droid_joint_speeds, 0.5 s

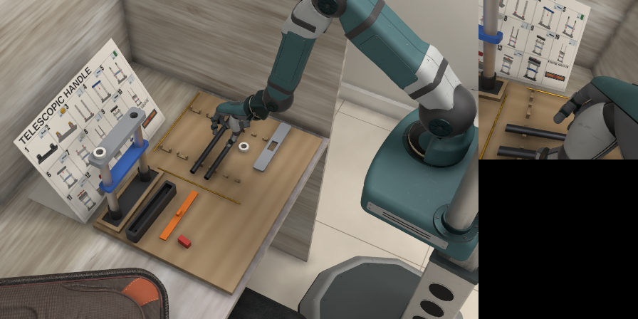R joints -8 46 123 -31 29, 564 101 152, 9 31 -95, 97 -26 1, 24, tips 15 20 124, 15 74 125, 6 44 75. Torso joints 745. Base. Camera -82 989 1456, 34 -51 -79, -83 -56 1

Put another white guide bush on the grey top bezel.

[0.33, 0.40, -0.03, -0.40, 0.18, 0.75, 0.000, 0.000, 0.000, 0.000, 0.000, 0.000, 0.000, 0.000, 0.000, 0.000, 0.000, 0.000, 0.000]
